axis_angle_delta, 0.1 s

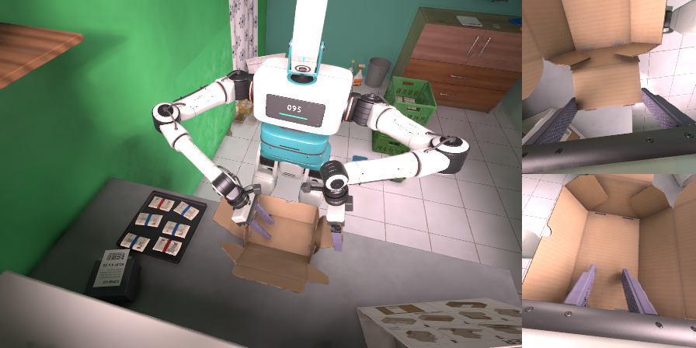R 433 11 19, -4 59 -81, 100 7 0, 50. L 412 243 113, -2 29 -96, -100 -8 -1, 122. Base. Camera 906 124 878, -63 -20 -75, -32 95 2

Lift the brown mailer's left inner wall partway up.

right position: -0.1 0.0 -1.3; rotation: -0.98 0.06 0.19 0.8
left position: 0.3 -3.5 1.3; rotation: 0.99 0.12 0.00 4.6; gripper: 11.9
base: 0.0 0.0 0.0
